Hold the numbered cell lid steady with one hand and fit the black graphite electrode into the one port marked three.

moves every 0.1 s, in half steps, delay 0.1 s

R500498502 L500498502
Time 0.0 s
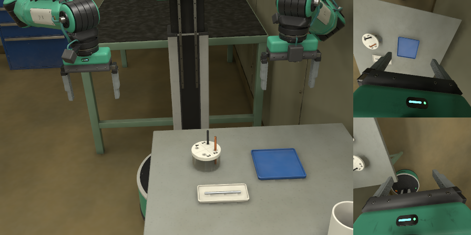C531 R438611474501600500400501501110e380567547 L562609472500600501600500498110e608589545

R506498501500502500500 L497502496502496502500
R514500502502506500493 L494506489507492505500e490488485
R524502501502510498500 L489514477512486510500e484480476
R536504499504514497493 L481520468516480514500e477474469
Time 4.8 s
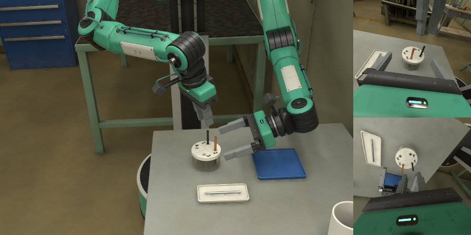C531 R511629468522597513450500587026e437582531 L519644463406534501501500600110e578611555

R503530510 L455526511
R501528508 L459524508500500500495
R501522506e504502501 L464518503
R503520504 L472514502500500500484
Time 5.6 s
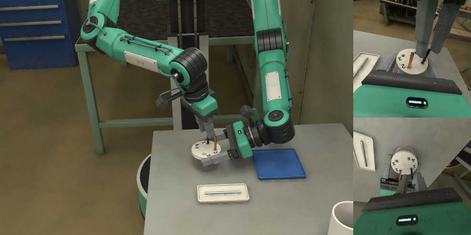C531 R512640470522597512451500587026e438586533 L506652465406534501501500600079e570611554

R500508502
L500498502498500500492
hold
R498498502500500500474
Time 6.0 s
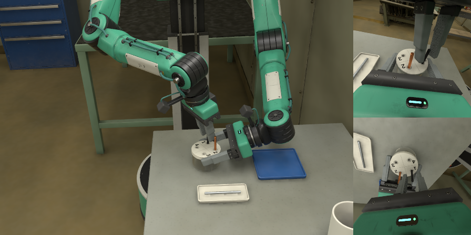C531 R513643470522597512451500587026e438587533 L506652465406534501501500600079e570611554

hold
hold
hold
hold
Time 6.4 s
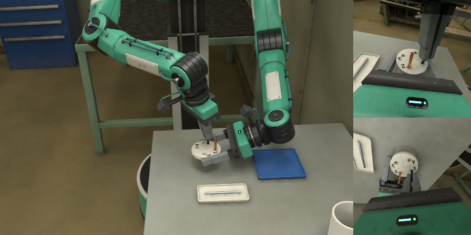C531 R513643470522597512451500587004e438587533 L506652465406534501501500600079e570611554

hold
R499488504
R499480504
R498468502
R500458502
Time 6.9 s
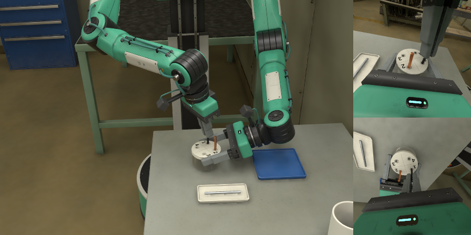C531 R513640470522597512451500587004e438587533 L506652465406534501501500600079e570611554

R500452502
R500454502
R498458502
R498464502
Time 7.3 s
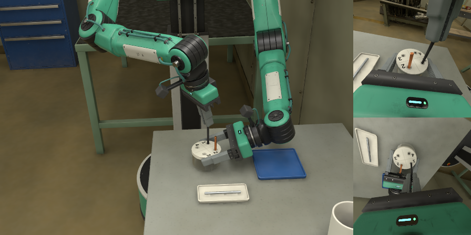C531 R512630470522597512451500587004e436584531 L506652465406534501501500600079e570611554

R497474496
R496484488
R492490475
R489494465
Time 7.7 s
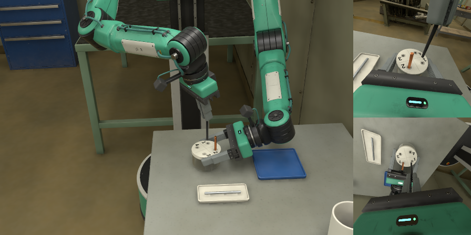C531 R512626468522597513451500587004e437582530 L506652465406534501501500600079e570611554

R488500461
R489504465e522472487
R492504475
R494504485
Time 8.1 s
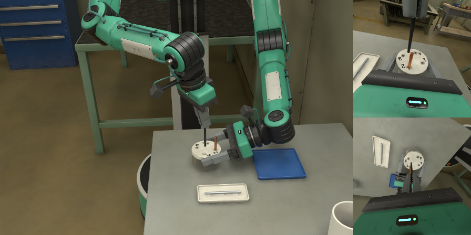C531 R510627460522597513451500587004e441577528 L506652465406534501501500600079e570611554

R495502495
R498500498
hold
hold
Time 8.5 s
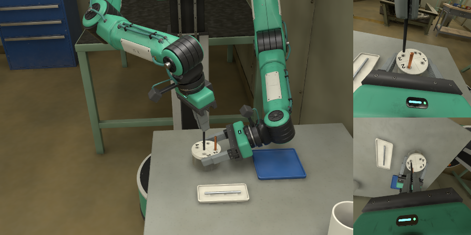C531 R509628458522597512451500587004e442576527 L506652465406534501501500600079e570611554

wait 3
R498500502
R498504502
R498508502
R498508502
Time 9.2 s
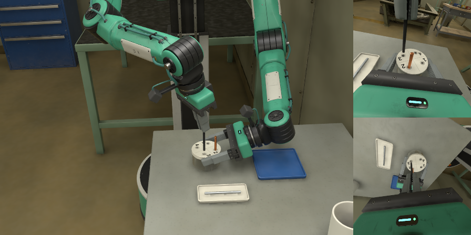C531 R509628458522597512451500587004e442576527 L506652465406534501501500600079e570611554

R499508504
R499508504
R498510502
R500508502
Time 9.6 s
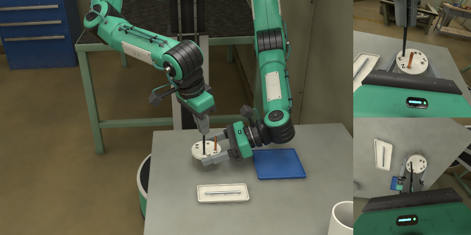C531 R509631458522597512451500587004e442577528 L506652465406534501501500600079e570611554

R499508504
R499510504
R498510502
R498510502
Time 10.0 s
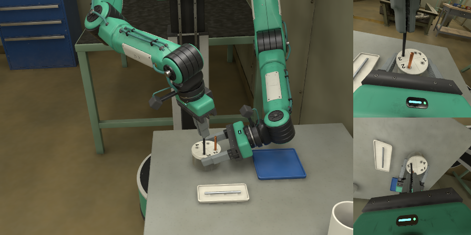C531 R509633458522597512451500587004e443578528 L506652465406534501501500600079e570611554

R498508502
R499510504
R499510504
R499510504
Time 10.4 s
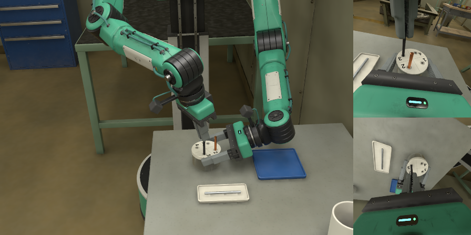C531 R509635458522597512451500587004e444578528 L506652465406534501501500600079e570611554

R499508504
R499508504
R498508502
R498508502 L500496502
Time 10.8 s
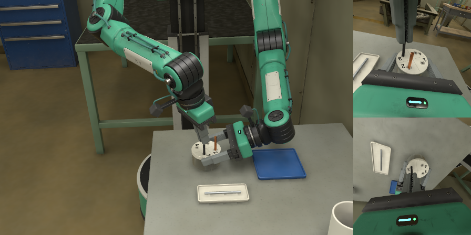C531 R509638458522597512451500587004e444579529 L506652465406534501501500600079e570611554

R500508502
R501510504
R499510504
R499508504
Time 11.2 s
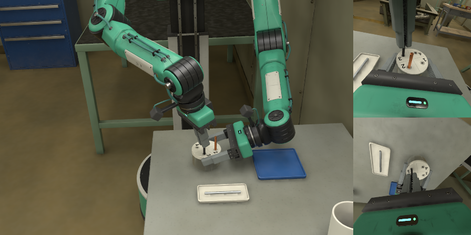C531 R509640458522597512451500587004e445579529 L506652465406534501501500600079e570611554

R499506504
R499504504
R499504504
hold
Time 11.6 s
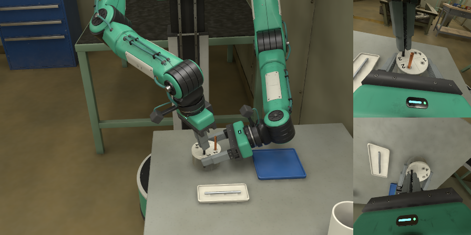C531 R509642458522597512451500587004e446580529 L506652465406534501501500600079e570611554

hold
hold
R498500502500500500516
hold
hold
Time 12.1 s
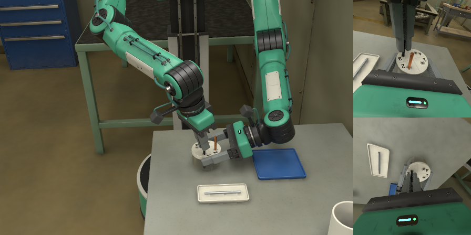C531 R509643458522597512451500587015e446580529 L506652465406534501501500600079e570611554

hold
R498486502 L499498504500500500519
R496468503
R494448501500500500504 L498498502500500500527
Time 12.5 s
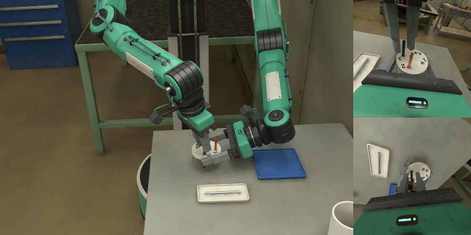C531 R509642458522597512451500587020e446580529 L506652465406534501501500600083e570611554

R494434499
R494422499500500500514e486468484 L507492503
R494414501 L521486503
R494418501500500500506 L539478503e530496498
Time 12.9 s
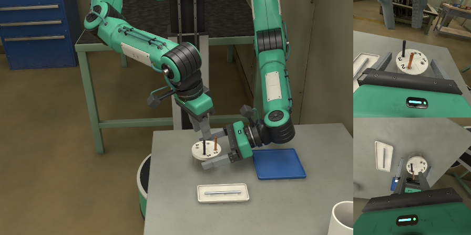C531 R508629457522597512451500587038e442576527 L506651465406534501501500600110e571611555

R498434500 L553470502
R500458502 L563464503
R500482502 L567462502500500500500
L567462502
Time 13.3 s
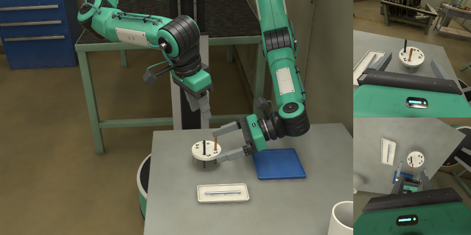C531 R507616457522597512451501587044e439571525 L517646465406534501501500600110e578612556

L563462501
L553468502
L541474502
L525484503
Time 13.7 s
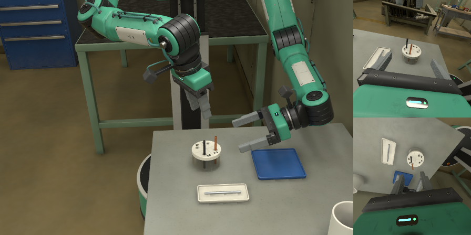C531 R507615457522597512451500587044e439571525 L531639464406534501501500600110e586611557

hold
hold
hold
L498498502
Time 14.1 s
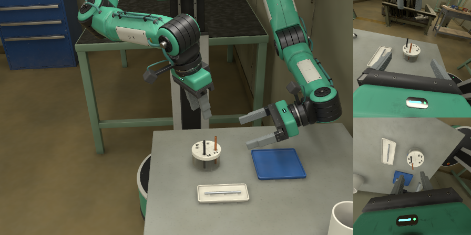C531 R507615457522597512451500587044e439571525 L534637464406534501501500600110e588611557

hold
hold
hold
hold
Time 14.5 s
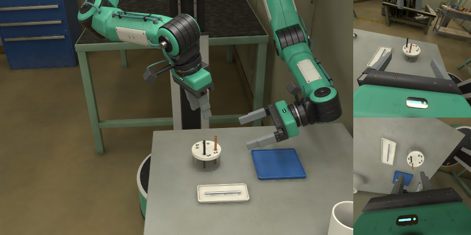C531 R507615457522597512451500587044e440571525 L534637464406534501501500600110e588611557

hold
hold
hold
hold
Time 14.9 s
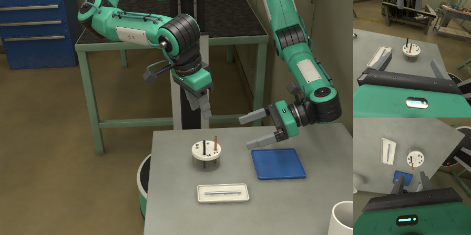C531 R507615457522597512451500587044e439571525 L534637464406534501501500600110e588611557

done
